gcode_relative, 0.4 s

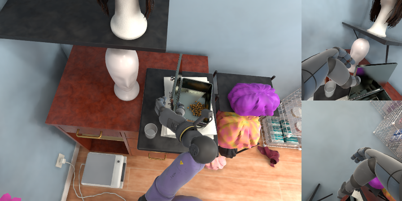R 494 -165 1122, 71 70 1, 70 -70 -11, 83, tips 17 -11 104, 26 92 107, 7 92 107. L 552 245 1034, 81 -11 -57, -13 -99 0, 36, tips 17 -14 105, 26 -66 107, 7 -66 107. Camera 273 307 1601, 45 1 -89, 9 -100 3

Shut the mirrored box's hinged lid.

T1 G91 G1 X-0.3 Y0.0 Z0.1
T2 G91 G1 X24.9 Y-17.7 Z5.1 A4.4 B-0.6 C-1.2 S35.8
